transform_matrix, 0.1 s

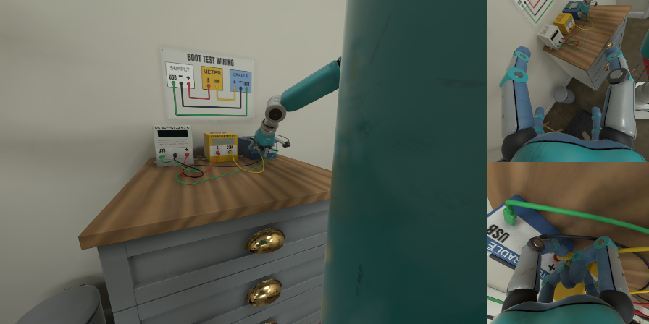R 434 -692 35, 48 -38 -79, 61 79 -1, 6, tips 0 -9 111, 13 0 72, 0 10 111, 1 0 72. L 384 127 428, 26 -79 -55, -87 -45 23, 126, tips 0 73 123, 73 0 123, 0 -73 123, -73 0 123. Base. Head -58 13. Camera 126 -79 155, 52 -83 -23, -85 -53 0
right matrix: -0.626 0.614 0.481 0.434 0.479 0.789 -0.385 -0.692 -0.616 -0.010 -0.788 0.035; gripper: 0.006; thumb: 0.000 -0.009 0.111; index: 0.013 0.000 0.072; middle: 0.000 0.010 0.111; ring: 0.001 0.000 0.072
left matrix: 0.426 -0.866 0.263 0.384 -0.415 -0.446 -0.793 0.127 0.804 0.229 -0.549 0.428; gripper: 0.126; thumb: 0.000 0.073 0.123; index: 0.073 0.000 0.123; middle: 0.000 -0.073 0.123; ring: -0.073 0.000 0.123
base: 0.000 0.000 0.000
head: -1.011 0.230

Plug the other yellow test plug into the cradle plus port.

right matrix: -0.635 0.616 0.466 0.439 0.490 0.788 -0.373 -0.695 -0.597 -0.009 -0.802 0.037; gripper: 0.000; thumb: 0.000 0.002 0.103; index: 0.075 0.000 0.122; middle: 0.000 -0.006 0.098; ring: 0.008 0.000 0.069
head: -1.010 0.230
